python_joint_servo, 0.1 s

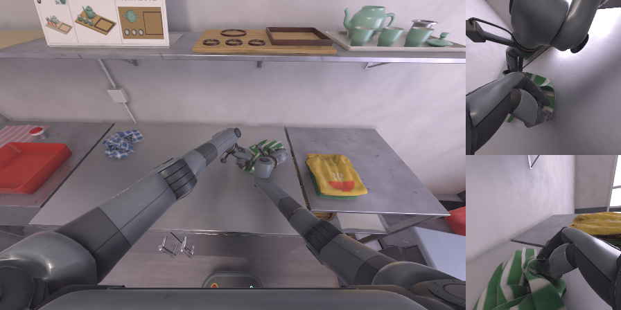R joints 25 10 -31 53 -50 -62 153, 708 -235 51, 76 -3 -65, 14 -97 20, 3, tips 16 36 124, 24 55 125, 6 56 125, -14 58 121. L joints 64 -1 -46 22 89 -56 -75, 633 -65 18, 1 -6 -100, -5 100 -6, 10, tips 16 -29 124, 24 -55 126, 6 -57 125, -13 -57 121. Torso joints 803. Base. Head 0 49. Camera 128 0 685, 66 0 -75, 0 -100 0
right.servo_j([0.441, 0.177, -0.540, 0.929, -0.877, -1.077, 2.673])
right.gripper.move(0.003)
right.move_thumb(0.016, 0.036, 0.124)
right.move_index(0.024, 0.055, 0.125)
right.move_middle(0.006, 0.056, 0.125)
right.move_ring(-0.014, 0.058, 0.121)
left.servo_j([1.108, -0.011, -0.796, 0.380, 1.555, -0.983, -1.316])
left.gripper.move(0.010)
left.move_thumb(0.016, -0.029, 0.124)
left.move_index(0.024, -0.055, 0.126)
left.move_middle(0.006, -0.057, 0.125)
left.move_ring(-0.013, -0.057, 0.121)
torso.move(0.803)
base.move(0.000, 0.000, 0.000)
head.move(0.000, 0.849)

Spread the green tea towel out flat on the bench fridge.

right.servo_j([0.444, 0.176, -0.540, 0.920, -0.877, -1.073, 2.678])
right.gripper.move(0.000)
right.move_thumb(0.016, 0.042, 0.124)
right.move_index(0.023, 0.048, 0.124)
right.move_middle(0.006, 0.050, 0.125)
right.move_ring(-0.013, 0.052, 0.121)
left.servo_j([1.113, -0.020, -0.806, 0.361, 1.572, -0.972, -1.328])
left.gripper.move(0.000)
left.move_thumb(0.016, -0.036, 0.124)
left.move_index(0.023, -0.047, 0.124)
left.move_middle(0.006, -0.051, 0.125)
left.move_ring(-0.012, -0.051, 0.120)
torso.move(0.804)
head.move(-0.002, 0.849)
